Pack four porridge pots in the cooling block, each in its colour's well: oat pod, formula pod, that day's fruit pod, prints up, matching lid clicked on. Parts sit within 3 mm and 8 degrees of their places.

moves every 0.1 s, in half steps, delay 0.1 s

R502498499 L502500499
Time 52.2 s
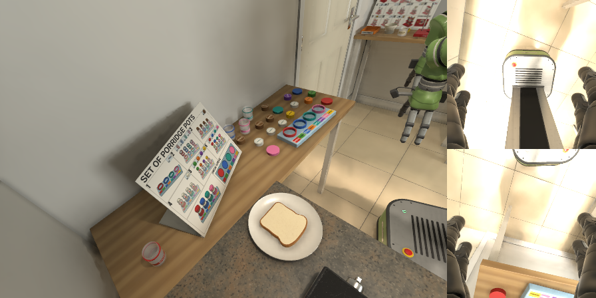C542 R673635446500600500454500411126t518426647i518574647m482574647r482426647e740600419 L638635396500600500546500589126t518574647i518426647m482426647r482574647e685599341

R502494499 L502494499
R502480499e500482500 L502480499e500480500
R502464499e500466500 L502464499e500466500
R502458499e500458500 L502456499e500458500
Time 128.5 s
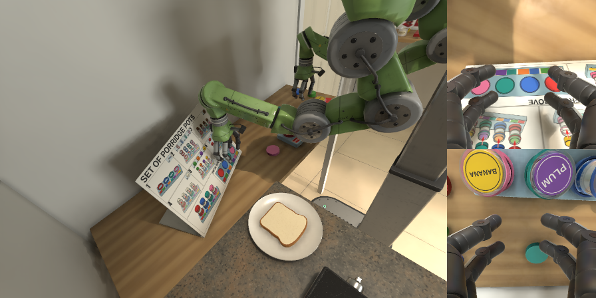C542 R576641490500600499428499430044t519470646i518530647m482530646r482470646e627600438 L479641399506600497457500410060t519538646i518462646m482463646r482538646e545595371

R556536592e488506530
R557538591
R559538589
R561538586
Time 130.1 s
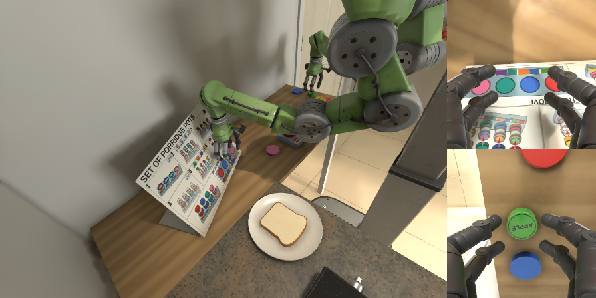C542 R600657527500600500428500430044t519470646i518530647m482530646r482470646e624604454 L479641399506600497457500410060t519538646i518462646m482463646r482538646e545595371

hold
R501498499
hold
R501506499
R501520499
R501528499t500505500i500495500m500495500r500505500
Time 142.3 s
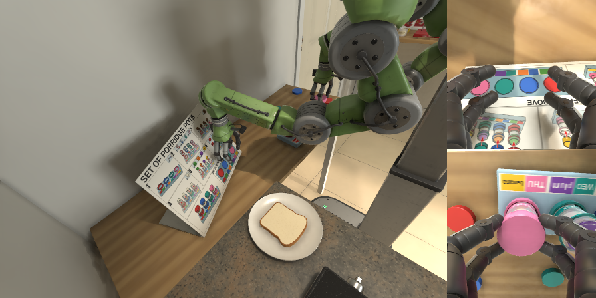C542 R593645479500600501428501430038t520473646i518527645m482527646r482472646e641604423 L479641398506600497457500410060t519538646i518462646m482463646r482538646e545596371

R503488500t500499500i500500501m500500501r500500501
R503486500t500501500r500501500
Rt500501500i500499500m500499500
Ri500498499m500498499
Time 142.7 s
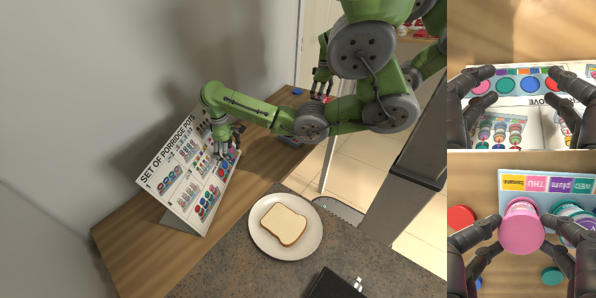C542 R593643479500600500428500430042t520471646i518530647m482530647r482470647e641602422 L479641399506600497457500410060t519538646i518462646m482463646r482538646e545596371

hold
R501498499t500502499i500497499m500497499r500503499
Rt499503499i500496499m500497499
Rt499499499i500500499m500500499r500500499 L503500503
R501504499t499493500i500506499m500506499r500495499 L507500513500502500500
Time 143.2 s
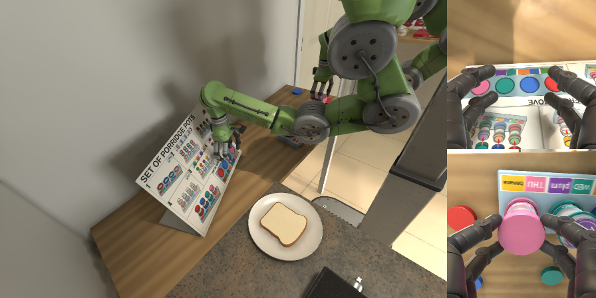C542 R593643479500600500428500430042t520471646i518529646m482530646r482470646e641602422 L479641399506600497457500410060t519538646i518462646m482463646r482538646e545596371

R501508499t499492500i500507500m500507499r500493500 L515498528500504500500
R501506499i500507500m500507500r500493500 L530498553500508500500
R501504499t500498501i500503501m500503501r500497501 L544500575500510500500
L557502588501512501500
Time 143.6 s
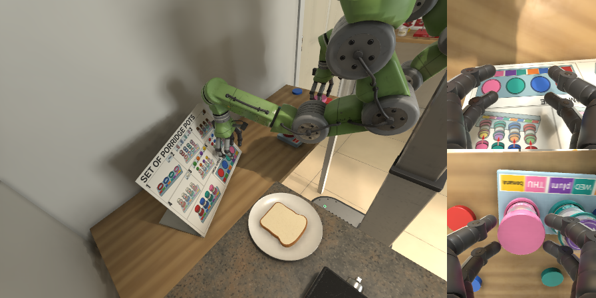C542 R593644479500600500428500430057t519463646i518536646m482536646r482463646e641603422 L483641407506600496453500412060t519538646i518462646m482463646r482538646e545597374

R503498500 L562502592503512503500
R503484500 L564504589503512503500e510506518
R499472501t500498500i500501500m500501500r500499500 L564504589504512501500e508506521
R483464509e496488504 L567506589504514501500e506500522
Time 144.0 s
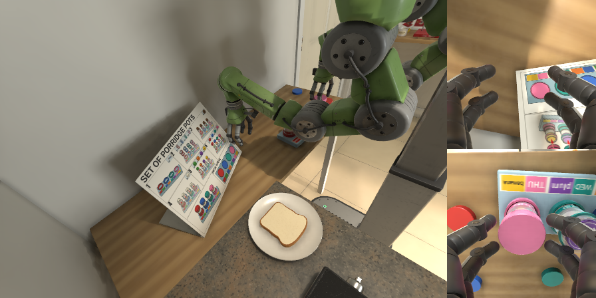C542 R593642479500600500428500430057t519464647i518537646m482537646r482463646e640601423 L496642426504600496446499416060t519538646i518462646m482463646r482538646e548599378

R467464521e490496513 L567510589504514501500e505504527
R443476542e452492559 L566512588504512501500
R426492563e432496577 L564512589504510501500
R424508577e430504579 L564514589504510501500e499510524
